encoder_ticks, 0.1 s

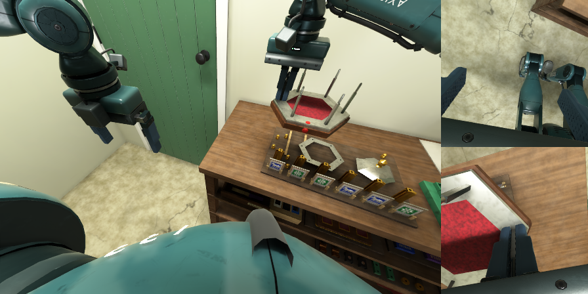R joints 106 16 -85 74 -78 103 -109, 503 -51 276, -1 0 -100, 19 98 0, 5. L joints -8 130 21 133 126 -71 47, 305 263 233, 1 0 -100, 0 -100 0, 110. Torso joints 372. Base. Head 13 47. Camera 108 18 480, 66 15 -73, 22 -98 0
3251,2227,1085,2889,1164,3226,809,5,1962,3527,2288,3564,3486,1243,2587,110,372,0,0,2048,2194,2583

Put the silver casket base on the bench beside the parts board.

3258,2217,1082,2879,1165,3241,808,0,1963,3527,2288,3566,3486,1243,2589,110,373,0,12,2051,2194,2583
